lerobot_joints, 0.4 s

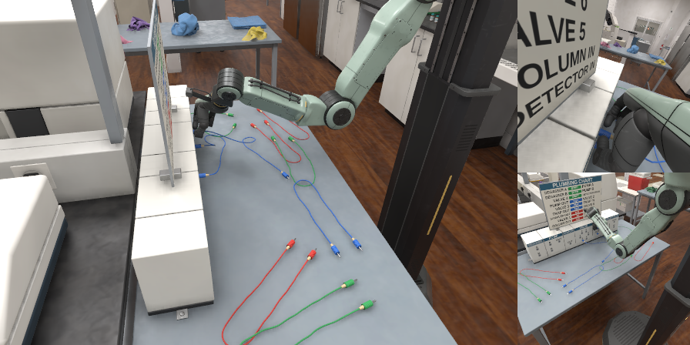R joints -4 23 92 -38 -94 89, 707 -81 110, 37 1 -93, 5 -100 0, 9, tips 22 37 128, 23 78 130, 8 53 84, -13 50 75. Torso joints 696. Base. Camera 685 953 680, -15 -80 -58, -98 18 0
{"j1.pos": -4.2, "j2.pos": 23.3, "j3.pos": 92.4, "j4.pos": -37.8, "j5.pos": -94.0, "j6.pos": 88.7, "grip.pos": 8, "thumb_x.pos": 21.5, "thumb_y.pos": 37.4, "thumb_z.pos": 128.2, "index_x.pos": 23.3, "index_y.pos": 77.7, "index_z.pos": 130.0, "middle_x.pos": 8.3, "middle_y.pos": 52.8, "middle_z.pos": 84.5, "ring_x.pos": -13.4, "ring_y.pos": 49.6, "ring_z.pos": 75.1, "t1.pos": 696.3, "forward.pos": 0.0, "left.pos": 0.0, "turn_left.pos": 0.0}

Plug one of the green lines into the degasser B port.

{"j1.pos": -4.3, "j2.pos": 22.3, "j3.pos": 94.8, "j4.pos": -37.9, "j5.pos": -95.2, "j6.pos": 87.8, "grip.pos": 7, "thumb_x.pos": 21.7, "thumb_y.pos": 37.3, "thumb_z.pos": 128.2, "index_x.pos": 23.4, "index_y.pos": 74.7, "index_z.pos": 131.0, "middle_x.pos": 8.2, "middle_y.pos": 52.8, "middle_z.pos": 89.5, "ring_x.pos": -13.4, "ring_y.pos": 48.6, "ring_z.pos": 79.1, "t1.pos": 696.3, "forward.pos": 0.0, "left.pos": 0.0, "turn_left.pos": 0.0}
